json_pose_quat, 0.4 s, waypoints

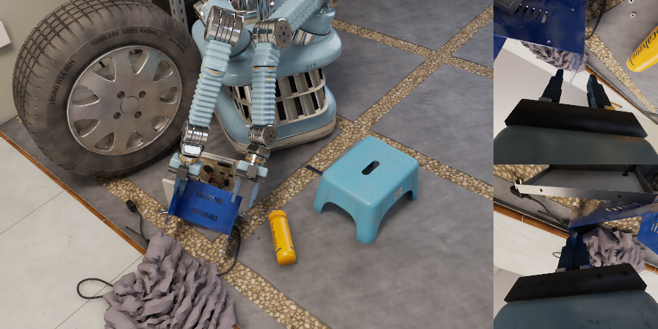R 482 -487 193, 13 -41 -90, 51 81 -29, 6. L 586 -307 180, 60 -55 -58, 48 83 -30, 46. Camera 1574 -550 1356, -68 19 -71, 32 95 -6
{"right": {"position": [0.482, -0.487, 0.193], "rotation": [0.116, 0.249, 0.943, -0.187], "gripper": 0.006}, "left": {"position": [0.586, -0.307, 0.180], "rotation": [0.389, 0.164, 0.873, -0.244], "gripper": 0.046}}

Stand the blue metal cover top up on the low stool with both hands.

{"right": {"position": [0.480, -0.484, 0.192], "rotation": [0.111, 0.234, 0.948, -0.184], "gripper": 0.000}, "left": {"position": [0.589, -0.320, 0.146], "rotation": [0.390, 0.165, 0.872, -0.245]}}
